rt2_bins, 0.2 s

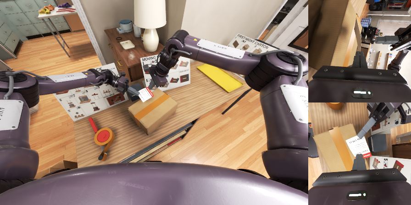R 558 22 253, 7 41 -91, 88 41 25, 0. L 544 105 209, -32 -88 -36, -12 -34 93, 0. Base. Head 0 54. Camera 131 1 691, 58 0 -81, 0 -100 0

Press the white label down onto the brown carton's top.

0 131 124 124 99 115 159 255 126 127 129 124 128 119 255 128 128 128 128 128
